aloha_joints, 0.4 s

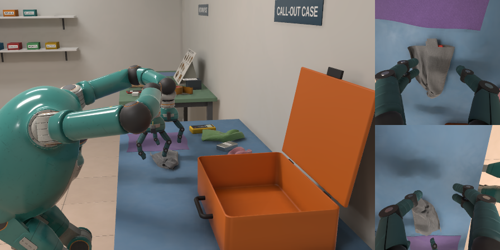R joints 122 66 -72 120 -76 92 83, 427 -117 894, 0 0 -100, -100 0 0, 60, tips 0 -39 146, 12 38 147, -12 38 147. L joints 125 59 -81 103 -77 87 72, 502 98 875, 0 0 -100, 100 1 0, 74, tips 0 46 145, 12 -45 147, -12 -45 147. Torso joints 342. Base. Camera 347 -1591 1419, 13 95 -27, 99 -14 -1
[2.186, 1.027, -1.415, 1.798, -1.351, 1.522, 1.258, 0.59, 0.000, 0.046, 0.145, 0.012, -0.045, 0.147, -0.012, -0.045, 0.147, 2.124, 1.145, -1.249, 2.100, -1.324, 1.604, 1.449, 0.47, 0.000, -0.039, 0.146, 0.012, 0.038, 0.147, -0.012, 0.038, 0.147, 0.342, 0.000, 0.000, 0.000]

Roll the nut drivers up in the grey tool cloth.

[2.194, 1.112, -1.394, 1.870, -1.324, 1.545, 1.252, 0.60, 0.000, 0.046, 0.145, 0.012, -0.045, 0.146, -0.012, -0.045, 0.146, 2.145, 1.064, -1.253, 2.014, -1.330, 1.619, 1.448, 0.47, 0.000, -0.039, 0.146, 0.012, 0.038, 0.147, -0.012, 0.038, 0.147, 0.342, 0.000, 0.000, 0.000]
